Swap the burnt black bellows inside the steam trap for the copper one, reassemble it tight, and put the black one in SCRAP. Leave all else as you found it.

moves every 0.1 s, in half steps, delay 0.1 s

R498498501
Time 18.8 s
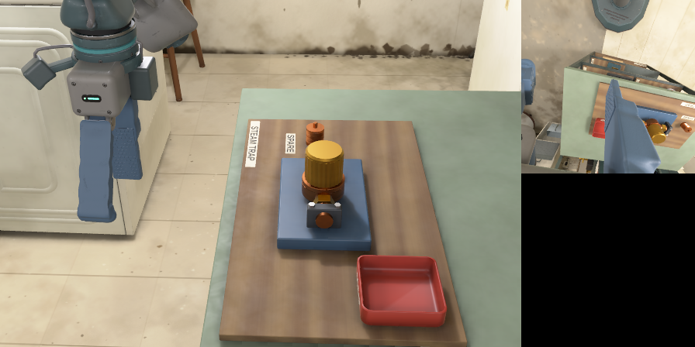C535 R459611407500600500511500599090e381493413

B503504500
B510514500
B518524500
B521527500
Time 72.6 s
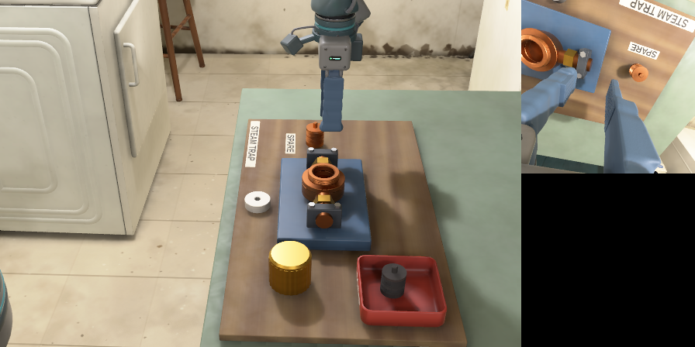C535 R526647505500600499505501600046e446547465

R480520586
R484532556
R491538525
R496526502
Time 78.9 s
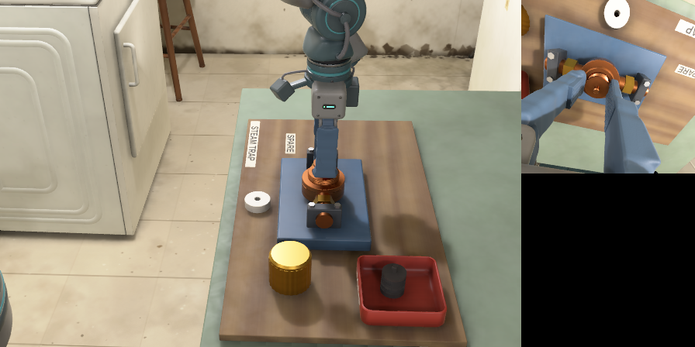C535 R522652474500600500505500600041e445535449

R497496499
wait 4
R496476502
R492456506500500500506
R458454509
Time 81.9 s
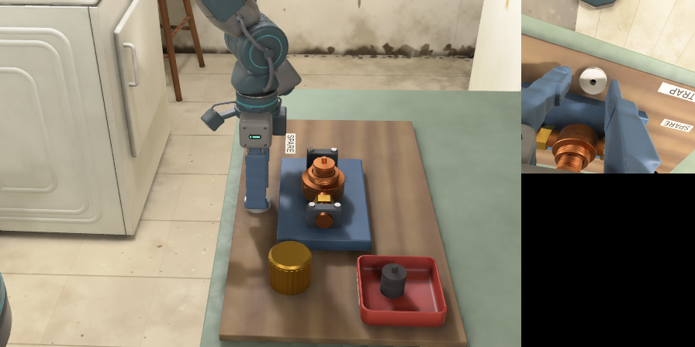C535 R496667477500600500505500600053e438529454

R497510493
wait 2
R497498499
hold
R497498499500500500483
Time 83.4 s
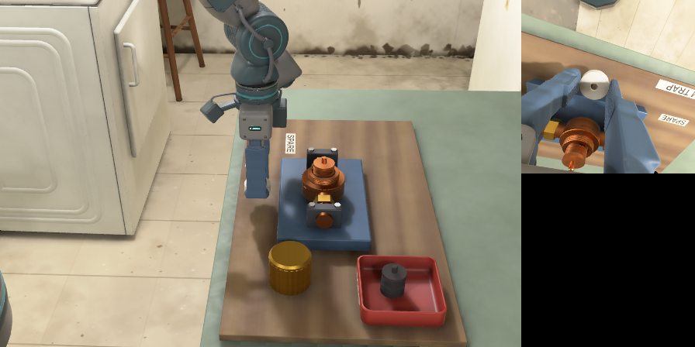C535 R496659476500600500505500600041e435524452

R540412497
R569440495
R592470492
R601488493
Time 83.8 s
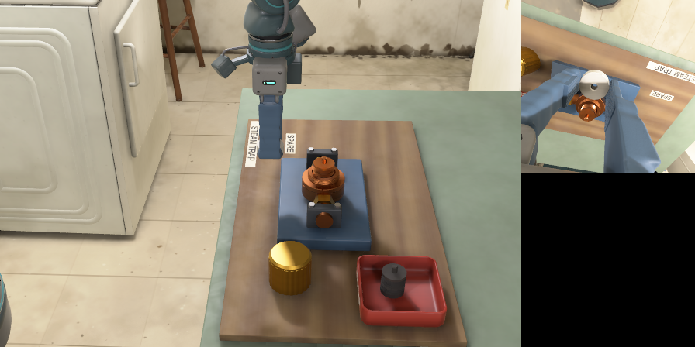C535 R503642476500600500505500600041e432520449

R584502493
R554512495
R525516498
hold
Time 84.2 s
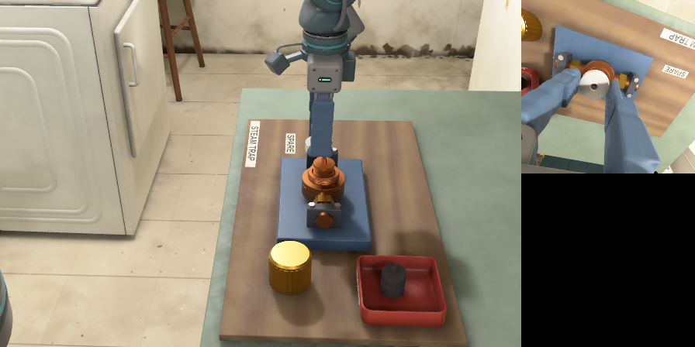C535 R520642475499600500505500600041e441531449

hold
hold
hold
R499508498
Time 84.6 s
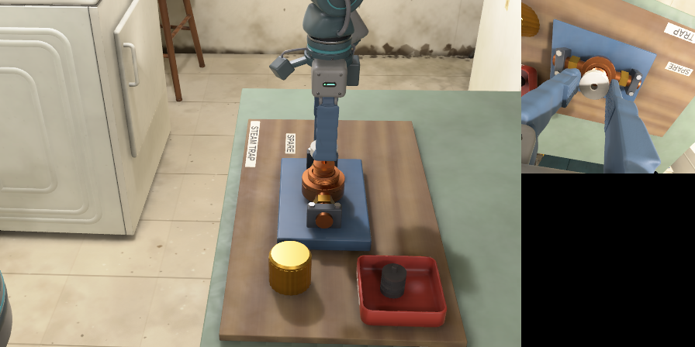C535 R521644475500600500505500600041e442532449

R499518498
R499520498
R498514496
R497506497
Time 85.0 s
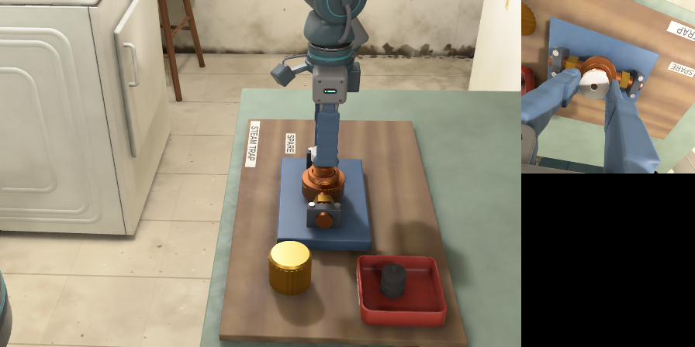C535 R522647475500600500505500600041e443533450

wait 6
R497496499
hold
hold
R497496499502500499511
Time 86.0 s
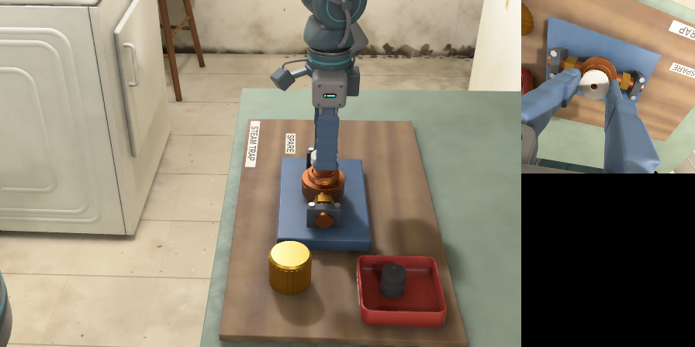C535 R522648475500600500505500600041e444534450

hold
R497496499500500500500
hold
hold
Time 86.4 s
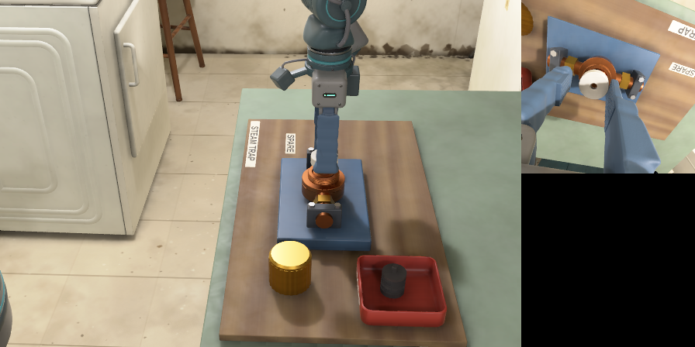C535 R522648475500600500505500600052e444534450

hold
R496476502
R495456498500500500507
R485452469
R472470432500500500511
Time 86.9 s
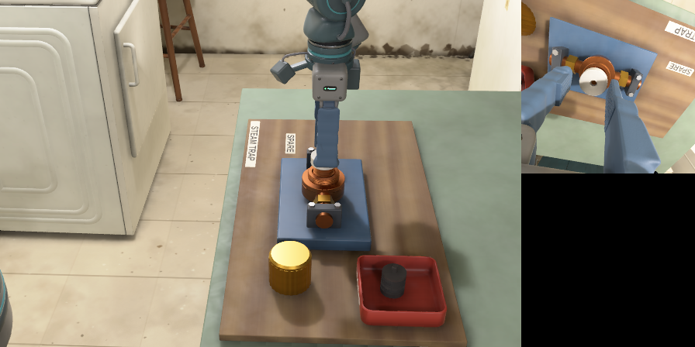C535 R522644475500600500505500600053e442532450

R464492402
R459504391500500500505
R458512389
R459514391500500500505
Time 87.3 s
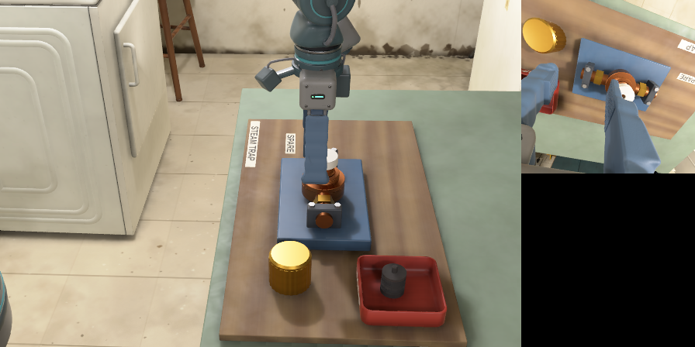C535 R516641459500600500505500600069e438524441

R460522398
R464530409
R475540441
R488542472
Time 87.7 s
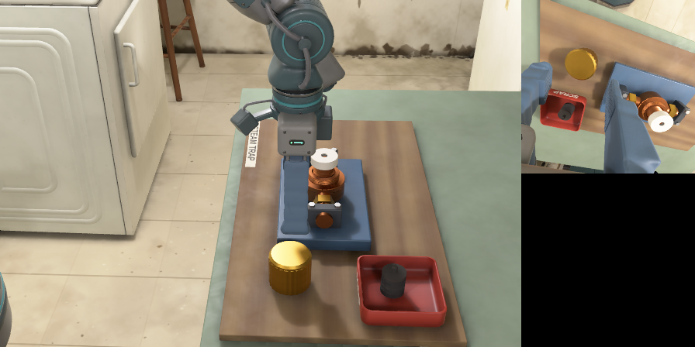C535 R508646438501600501505499600074e436520431

R495530493
hold
hold
hold
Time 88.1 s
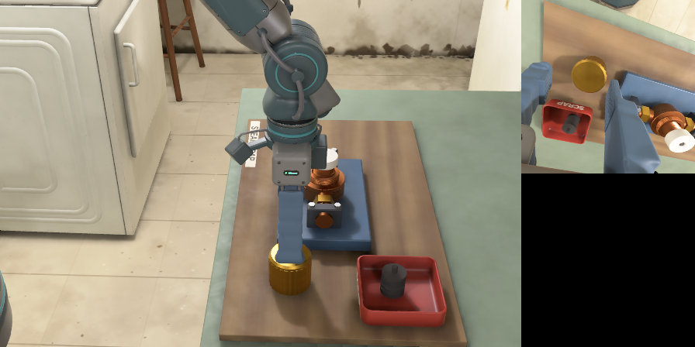C535 R507653435500600500505500600074e438522430

hold
R500498500
hold
hold
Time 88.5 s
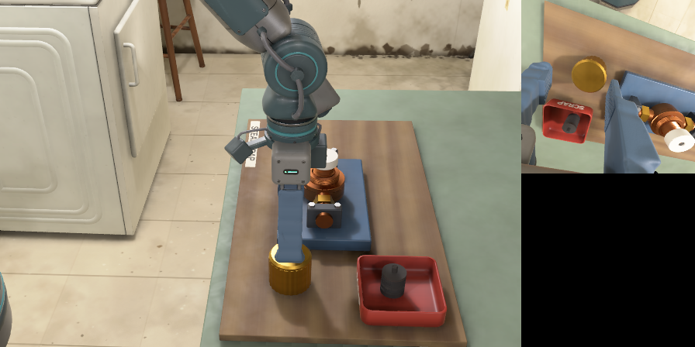C535 R507652435500600500505500600074e438522430

hold
R497518499
R499540498500500500497
R499558498
R498558496
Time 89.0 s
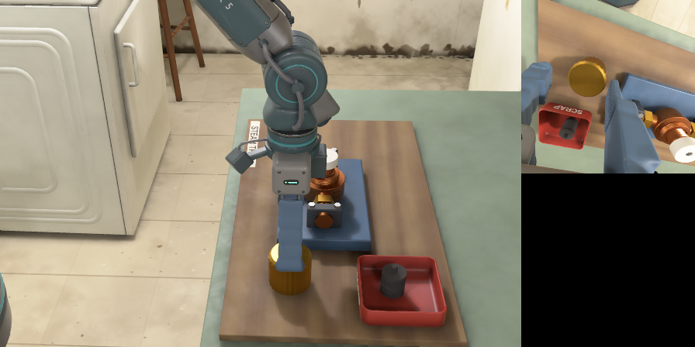C535 R507658435500600500505500600074e440524430

R496546495
R497528493
R498512494
R498502496
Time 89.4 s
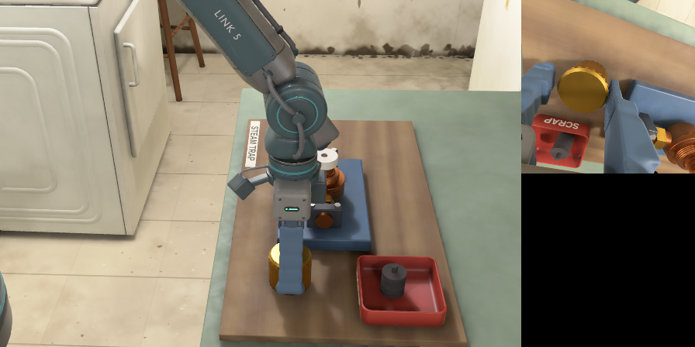C535 R507667434500600500505500600071e445530430

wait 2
R497496499500500500460
R497498499500500500460
R497498499500500500460
R497498499500500500460
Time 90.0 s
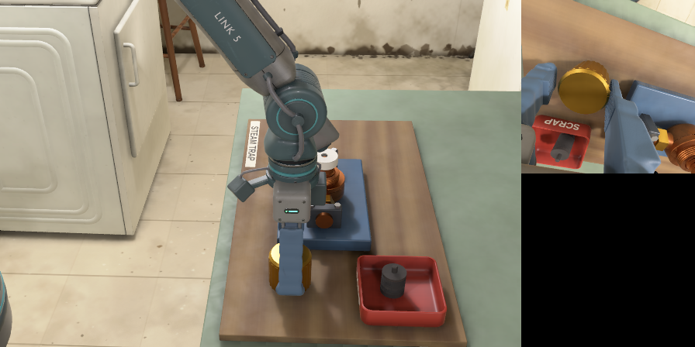C535 R507667434500600500505500600062e445530430

R497498499500500500490
R497498499500500500490
R497486499500496500490
R496468500500490500500
R491440499500470500500
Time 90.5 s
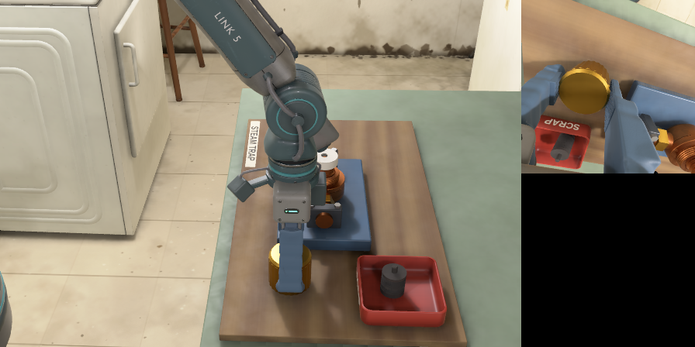C535 R507666434500600500504500600061e445530430

R483414496500440500500
R477402497500414500500
R477400497500400500500
R482410503500396500500
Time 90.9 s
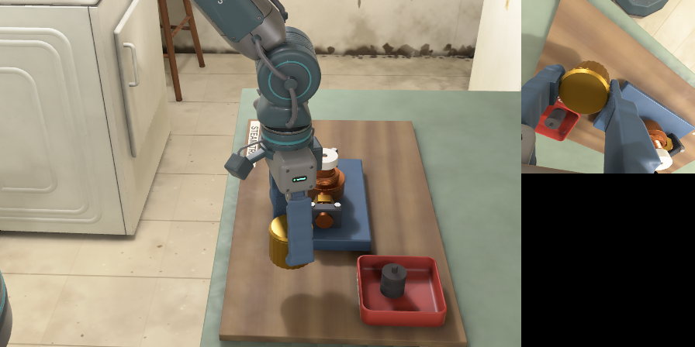C535 R505652434501600500468500595061e436520429

R491426515501394502500
R500446530501394502500
R511466547498394501500
R520480559500394500500
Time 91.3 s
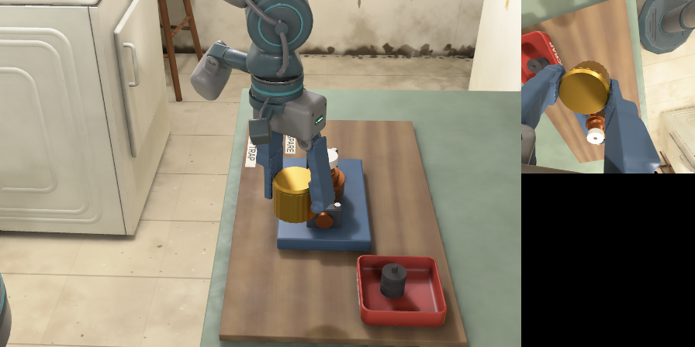C535 R503637436500600501412500548061e429513430

R528490568500394500500
R534496572502394499500
R540498575501394497500
R541498572501398497500
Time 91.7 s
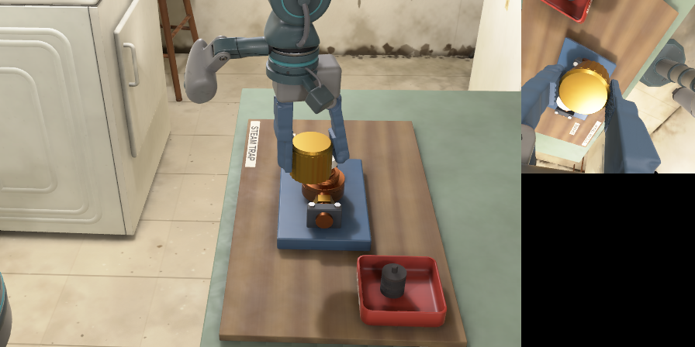C535 R508635450499600500403499476061e431516436

R542502565501402497500
R533512547502418499500
R522522521502438499500
R510522502501462497500
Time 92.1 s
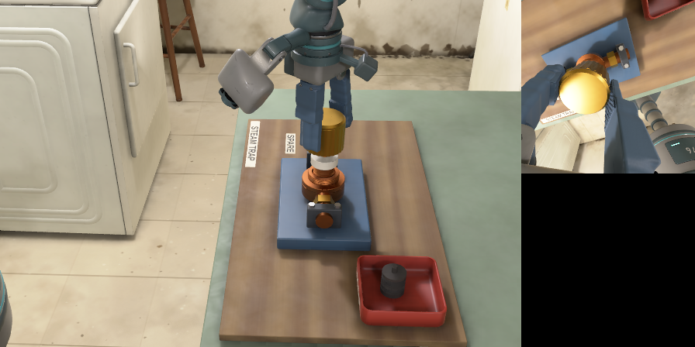C535 R517637463499600500439499421061e437524443

R501510497501482497500
hold
hold
hold
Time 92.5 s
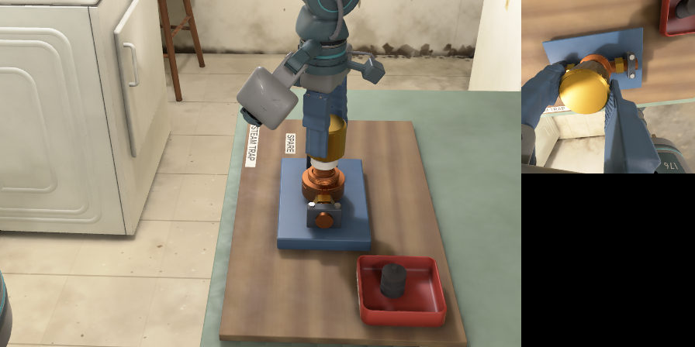C535 R518640464500600500454500411061e439526443

hold
hold
R497496497
R496494495
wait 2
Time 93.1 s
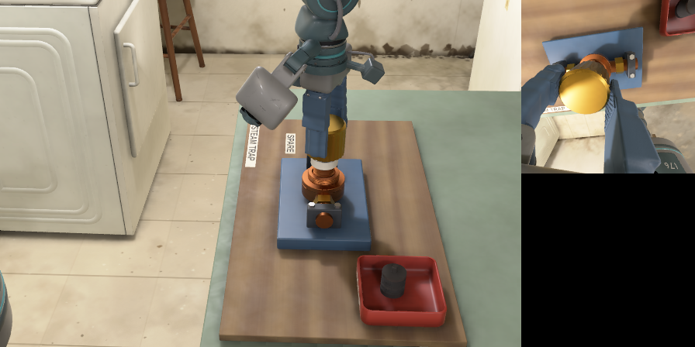C535 R518640464500600500454500411061e439526443

hold
R497506499
R497516499
R497526499502500499500
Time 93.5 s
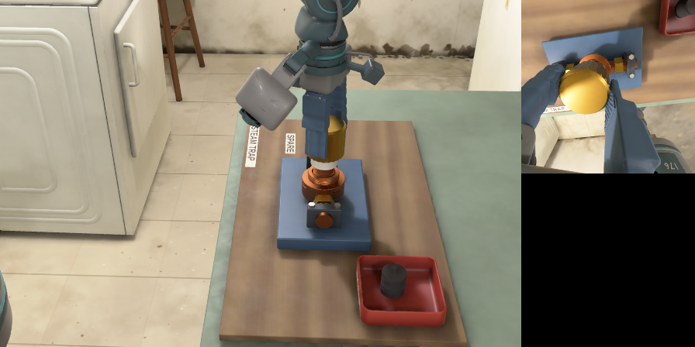C535 R518641463500600500454500411061e439526443

R497528499
R497528499
R497528499
R497522499
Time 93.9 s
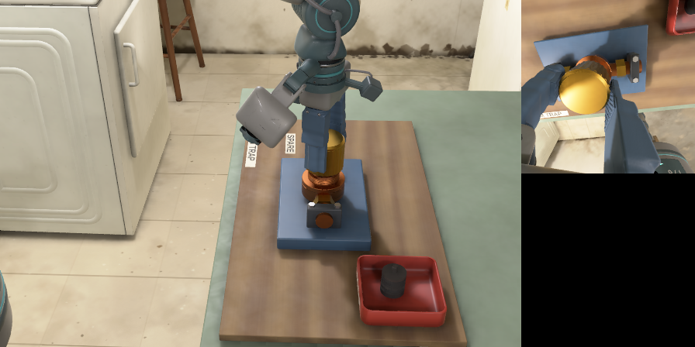C535 R518647464500600500454500411061e441528444

R499514498
R499504498
hold
R499498498
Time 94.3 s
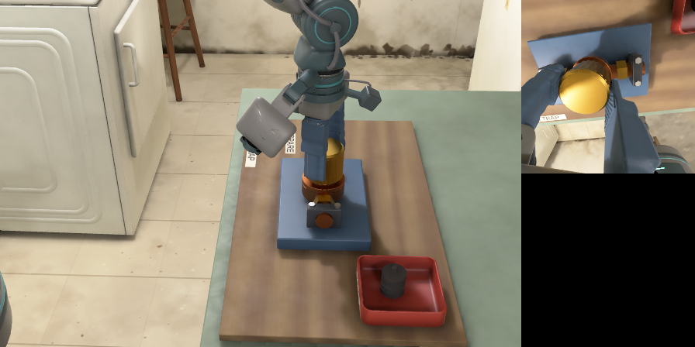C535 R518651464500600500454500411061e443530444

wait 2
R493498503502532499500
R486498508500564500500
R483498516500594500500
R484498520500610500500
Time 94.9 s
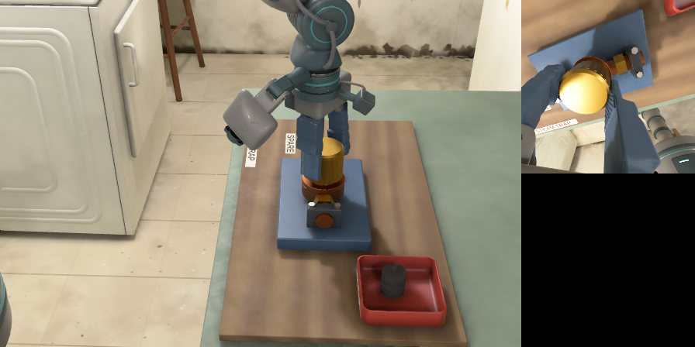C535 R516651465500600500425500434061e442529445

R487498525500620500500
R492498527500622500500
R499498529500622500500
R505498528500622500500
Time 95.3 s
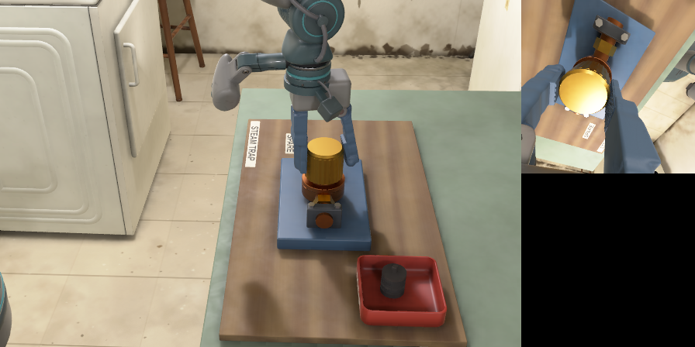C535 R514651471500600500401500511061e441529448

R513498525500620500500
R517498521500620500500
R522498517500620500500
R525498513500622500500
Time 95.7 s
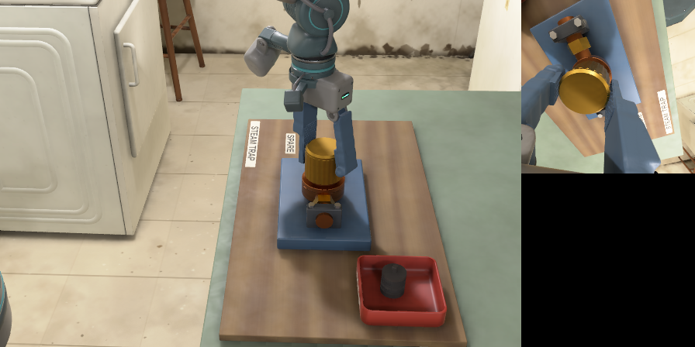C535 R517651475500600500434500575061e442532450

R528498506502620499500
R529498501500620500500
R527498493500620500500
R528498488500620500500
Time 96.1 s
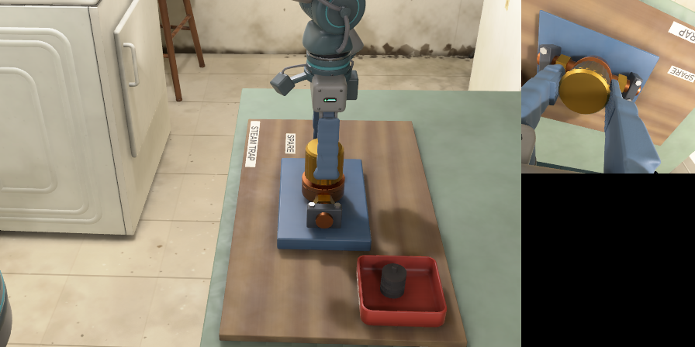C535 R522651477500600500512500599061e445536451

R525498481500620500500
R520498476500622500500
R516498472500622500500
R511498469498620501500
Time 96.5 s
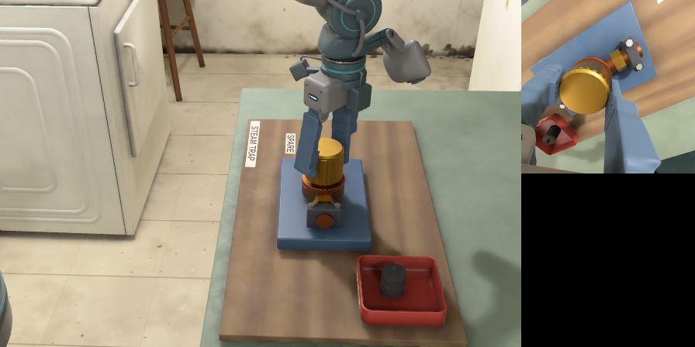C535 R527651474500600501582499557061e447539450

R504498468498620501500
R498498468498618501500
R493498473498604501500
R491498478499584503500
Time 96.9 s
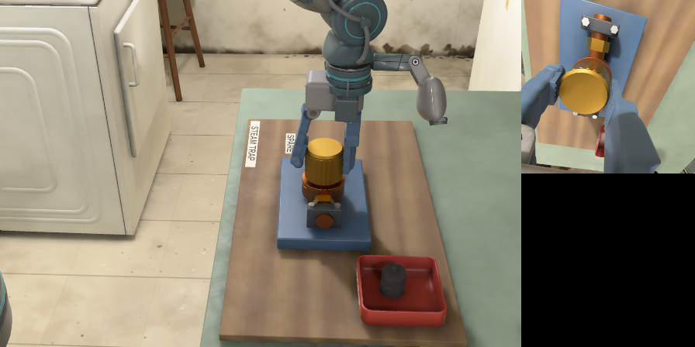C535 R528651468501600501598499479061e448539447

R492498486499550503500
hold
hold
hold
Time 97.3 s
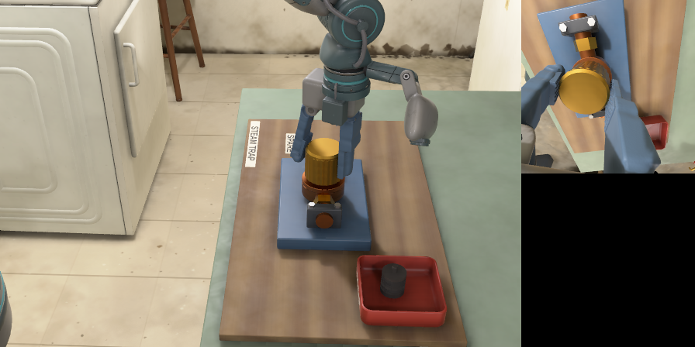C535 R528651466501600501587499451061e447537445

R498500496499500503510
R501500497499498503508
R504498498499492503500
R505496502501478502500
R505496513500440500500
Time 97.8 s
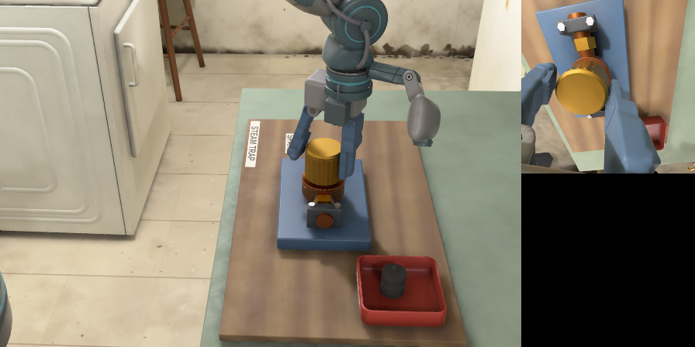C535 R529651466500600500589500454069e448539446

R504496524500402500500
R499496533502380499500
R492496534502374499500
R484498530502374499500
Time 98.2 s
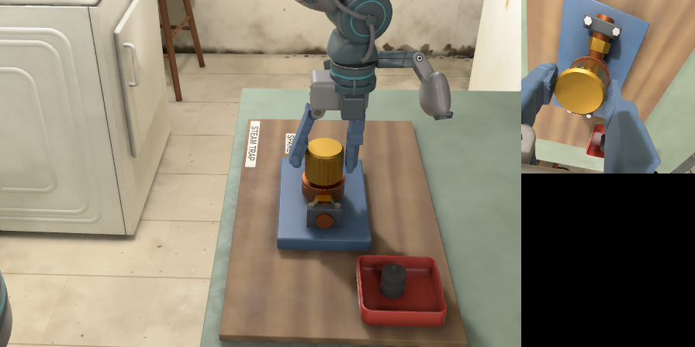C535 R530651471500600500600500508069e449541448

R479496528502374499500
R472496522502376499500
R468496516502376499500
R464496508502374499500
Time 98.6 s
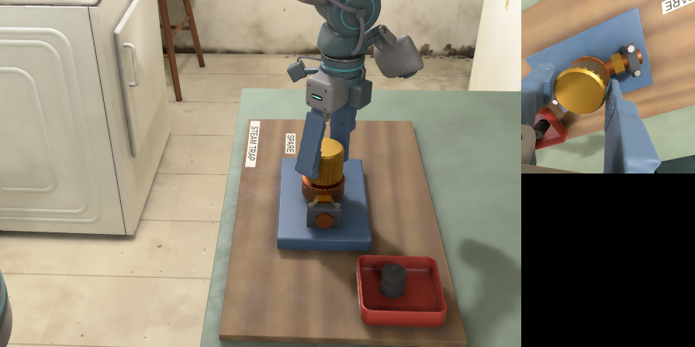C535 R526651477500600500557500582069e447539451

R462498503500374500500
R463496494500374500500
R464496487501376502500
R469496478501376502500
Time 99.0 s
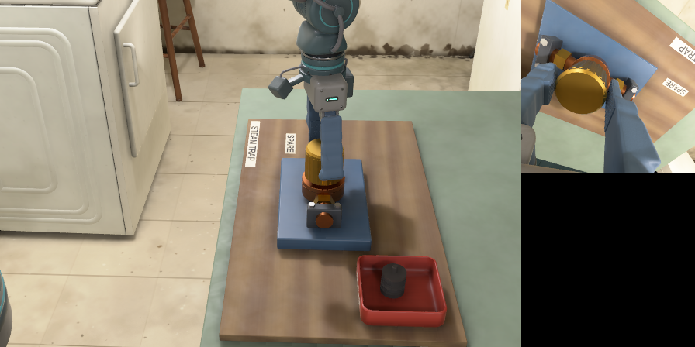C535 R519651478501600500473500596069e443534452

R474498474501376502500
R479498470500374500500
R484496466500374500500
R492498464500374500500
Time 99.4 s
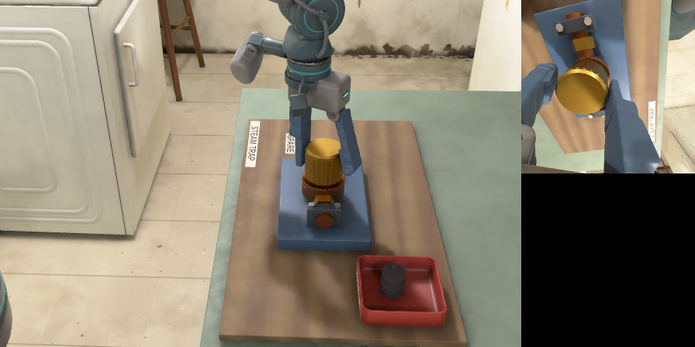C535 R514651473500600500409500541069e441530449

R500496463501376502500
R509498464500376500500
R515496468500378500500
R518498475500390500500
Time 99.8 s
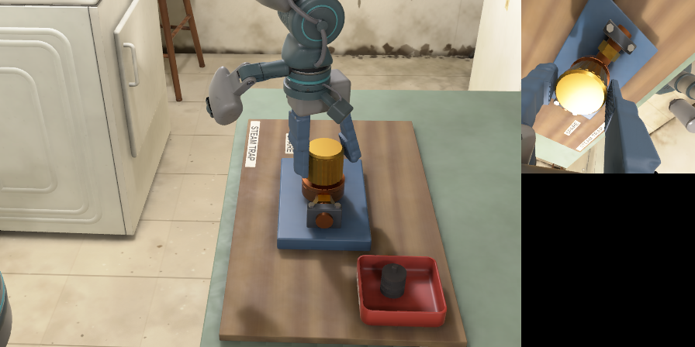C535 R515651466500600501415501447069e441529445

R518498486500410500500
R513498495499446498500
R504496498499478498460
R498496501499498498460
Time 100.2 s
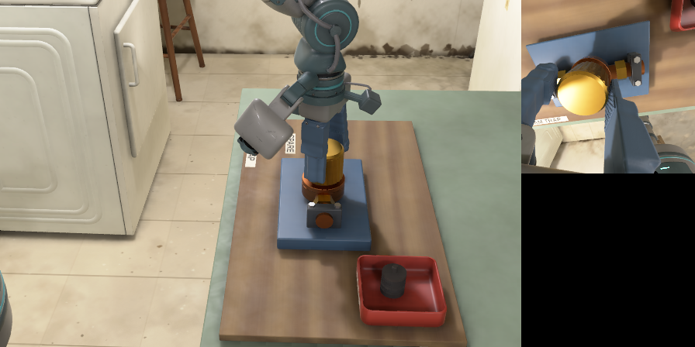C535 R518651463500600501453500412069e443531444

R497496499500502500460
R497498499500502500460
R497498499500506500490
R493498503500530500490
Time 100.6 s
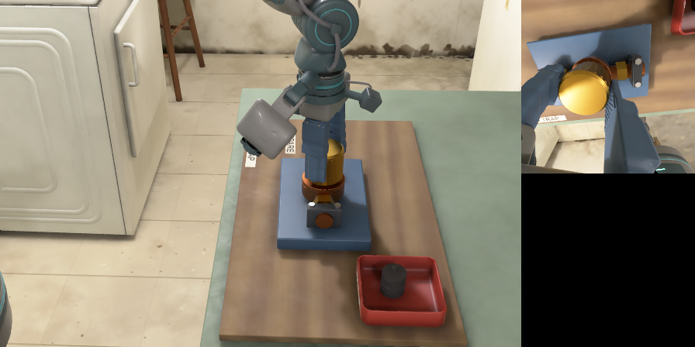C535 R518651463500600500454500411061e443531444

R486498508500560500490
R482498514500592500500
R481498521500610500500
R487498525500618500500
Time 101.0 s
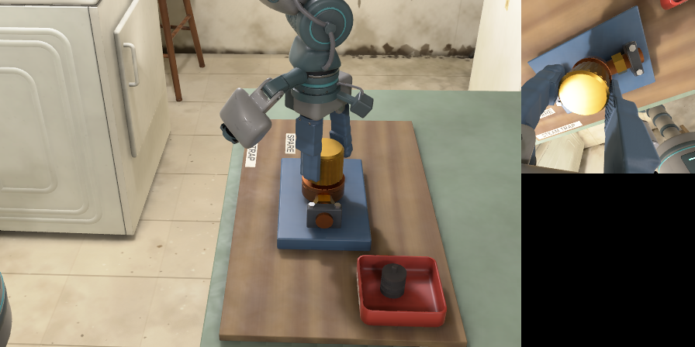C535 R516651465500600500425500434061e442530445

R492498527501620502500
R499498529501620502500
R503498529501620502500
R511498526500620500500
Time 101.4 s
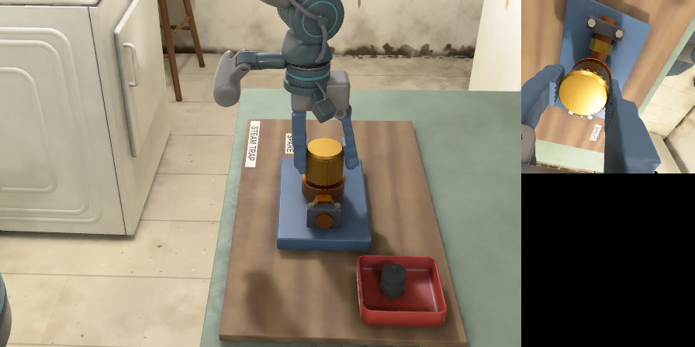C535 R514651471500600500401500512061e441530448

R516498524500620500500
R521498519502618499500
R525498513502618499500
R529498507502620499500
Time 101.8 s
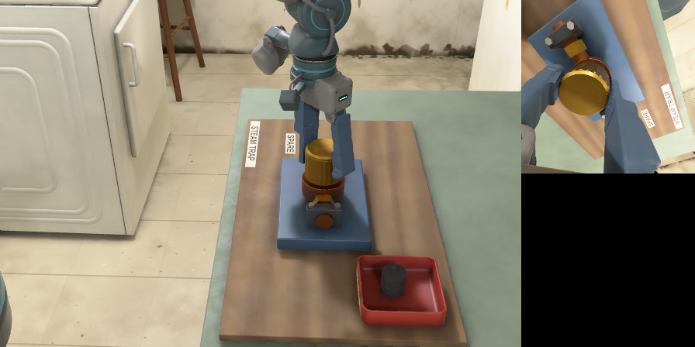C535 R517651476500600499443500582061e443533451

R531498502501620497500
R530498494499620498500
R528498488499618498500
R525498483499618498500
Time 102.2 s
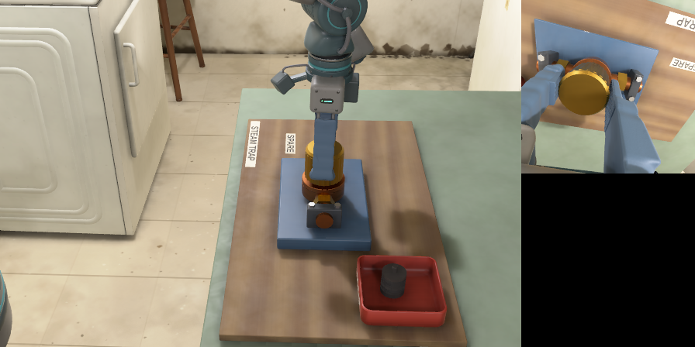C535 R523651477499600500523500597061e445537451

R523498477497620499500
R519498473497620499500
R513498469498620501500
R506498467498618501500
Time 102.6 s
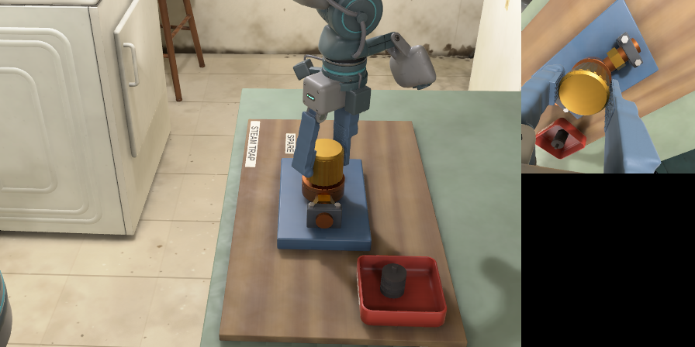C535 R528651474500600501588499548061e448540449

R499498466498616501500
R494498470498604501500
R492498475499584503500
R493498483499548503500
